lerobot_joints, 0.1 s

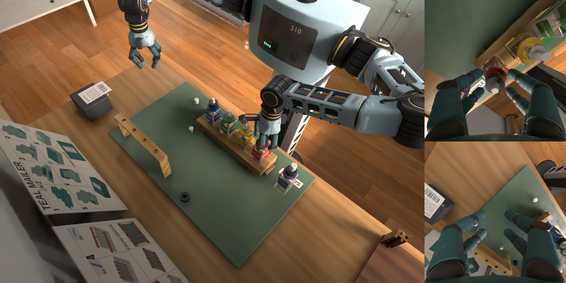R joints 108 82 -100 114 -84 96 76, 407 -364 1025, 0 0 -100, -73 68 0, 30, tips 19 -23 131, 19 23 131, -19 23 131, -19 -23 131. L joints 112 46 -116 135 -86 72 -48, 324 130 947, 0 0 -100, -68 -74 0, 40, tips 19 28 131, 19 -28 131, -19 -28 131, -19 28 131. Torso joints 705. Base. Camera 793 360 1659, -40 -40 -83, -71 70 1
{"right_j1.pos": 108.2, "right_j2.pos": 81.7, "right_j3.pos": -99.7, "right_j4.pos": 114.4, "right_j5.pos": -84.2, "right_j6.pos": 96.4, "right_j7.pos": 75.7, "right_grip.pos": 27, "right_thumb_x.pos": 18.7, "right_thumb_y.pos": -23.1, "right_thumb_z.pos": 131.4, "right_index_x.pos": 18.6, "right_index_y.pos": 23.1, "right_index_z.pos": 131.2, "right_middle_x.pos": -18.6, "right_middle_y.pos": 23.3, "right_middle_z.pos": 131.2, "right_ring_x.pos": -18.6, "right_ring_y.pos": -23.5, "right_ring_z.pos": 131.2, "left_j1.pos": 111.8, "left_j2.pos": 46.4, "left_j3.pos": -116.3, "left_j4.pos": 135.0, "left_j5.pos": -86.3, "left_j6.pos": 72.5, "left_j7.pos": -48.0, "left_grip.pos": 36, "left_thumb_x.pos": 18.8, "left_thumb_y.pos": 28.0, "left_thumb_z.pos": 131.0, "left_index_x.pos": 18.6, "left_index_y.pos": -28.4, "left_index_z.pos": 131.1, "left_middle_x.pos": -18.6, "left_middle_y.pos": -27.9, "left_middle_z.pos": 130.7, "left_ring_x.pos": -18.6, "left_ring_y.pos": 27.5, "left_ring_z.pos": 130.7, "t1.pos": 705.0, "forward.pos": 0.0, "left.pos": 0.0, "turn_left.pos": 0.0}

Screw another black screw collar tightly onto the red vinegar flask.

{"right_j1.pos": 108.2, "right_j2.pos": 81.8, "right_j3.pos": -99.6, "right_j4.pos": 114.4, "right_j5.pos": -84.2, "right_j6.pos": 96.4, "right_j7.pos": 75.7, "right_grip.pos": 27, "right_thumb_x.pos": 18.7, "right_thumb_y.pos": -22.9, "right_thumb_z.pos": 131.3, "right_index_x.pos": 18.6, "right_index_y.pos": 23.3, "right_index_z.pos": 131.3, "right_middle_x.pos": -18.6, "right_middle_y.pos": 23.8, "right_middle_z.pos": 131.3, "right_ring_x.pos": -18.6, "right_ring_y.pos": -23.8, "right_ring_z.pos": 130.9, "left_j1.pos": 112.6, "left_j2.pos": 45.5, "left_j3.pos": -117.1, "left_j4.pos": 134.6, "left_j5.pos": -85.9, "left_j6.pos": 71.8, "left_j7.pos": -8.9, "left_grip.pos": 36, "left_thumb_x.pos": 18.9, "left_thumb_y.pos": 27.8, "left_thumb_z.pos": 131.0, "left_index_x.pos": 18.6, "left_index_y.pos": -28.1, "left_index_z.pos": 131.1, "left_middle_x.pos": -18.6, "left_middle_y.pos": -27.9, "left_middle_z.pos": 130.7, "left_ring_x.pos": -18.6, "left_ring_y.pos": 27.4, "left_ring_z.pos": 130.7, "t1.pos": 704.9, "forward.pos": -0.1, "left.pos": -0.1, "turn_left.pos": 0.0}
